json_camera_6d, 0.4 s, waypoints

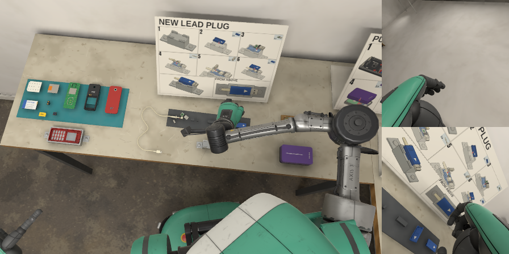R 133 -24 973, 32 24 92, 14 -97 21, 27, tips 16 18 107, 16 76 108, 6 44 74, -10 40 66, -22 39 60. L -452 203 734, 35 -91 24, 88 40 25, 96, tips 15 12 123, 21 -106 124, 4 -106 125, -13 -107 122, -28 -104 102. Camera 1012, 1 -31 -95
{"right": {"position": [0.133, -0.024, 0.973], "rotation": [-0.938, -0.064, 0.341, 0.141, -0.968, 0.206], "gripper": 0.027, "thumb": [0.016, 0.018, 0.107], "index": [0.016, 0.076, 0.108], "middle": [0.006, 0.044, 0.074], "ring": [-0.010, 0.040, 0.066], "little": [-0.022, 0.039, 0.060]}, "left": {"position": [-0.452, 0.203, 0.734], "rotation": [0.319, -0.123, -0.940, 0.883, 0.400, 0.247], "gripper": 0.096, "thumb": [0.015, 0.012, 0.123], "index": [0.021, -0.106, 0.124], "middle": [0.004, -0.106, 0.125], "ring": [-0.013, -0.107, 0.122], "little": [-0.028, -0.104, 0.102]}}

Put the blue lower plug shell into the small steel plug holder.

{"right": {"position": [0.137, -0.018, 1.033], "rotation": [-0.677, 0.126, 0.725, 0.154, -0.939, 0.306], "gripper": 0.027, "thumb": [0.016, 0.018, 0.107], "index": [0.016, 0.076, 0.108], "middle": [0.006, 0.044, 0.074], "ring": [-0.010, 0.040, 0.066], "little": [-0.021, 0.039, 0.060]}, "left": {"position": [-0.452, 0.203, 0.733], "rotation": [0.319, -0.122, -0.940, 0.883, 0.400, 0.248], "gripper": 0.096, "thumb": [0.015, 0.012, 0.123], "index": [0.021, -0.106, 0.124], "middle": [0.004, -0.106, 0.125], "ring": [-0.013, -0.107, 0.122], "little": [-0.028, -0.104, 0.102]}}
